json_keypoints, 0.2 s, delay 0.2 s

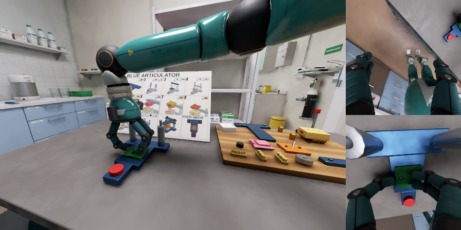R 508 -51 26, -7 -9 -99, -64 -76 11, 32, tips 0 -26 131, 12 23 131, -12 23 131. L 398 227 232, 0 0 -100, 0 -100 0, 126, tips 0 75 145, 12 -74 147, -12 -74 147. Base. Head -24 14. Camera 193 -38 204, 88 -39 -25, -41 -91 0
{"right": {"points": [516.2, -40.6, 145.1, 524.2, -31.5, 22.9, 491.1, -71.2, 28.9], "thumb": [0.0, -25.6, 130.7], "index": [11.5, 23.4, 130.8], "middle": [-11.5, 23.5, 130.8]}, "left": {"points": [398.3, 227.6, 351.6, 398.3, 154.4, 231.7, 397.9, 300.5, 231.5], "thumb": [0.0, 75.1, 145.4], "index": [11.5, -74.1, 146.5], "middle": [-11.5, -74.1, 146.5]}, "base": [0.0, 0.0, 0.000], "head": [-0.419, 0.250]}

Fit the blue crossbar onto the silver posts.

{"right": {"points": [515.9, -40.6, 170.0, 525.5, -29.5, 47.5, 489.2, -73.1, 54.0], "thumb": [0.0, -27.8, 129.7], "index": [11.5, 25.6, 130.8], "middle": [-11.5, 25.6, 130.7]}, "left": {"points": [398.1, 227.7, 351.9, 398.1, 154.4, 232.0, 397.7, 300.5, 231.8]}, "base": [-0.1, 0.1, 0.000]}
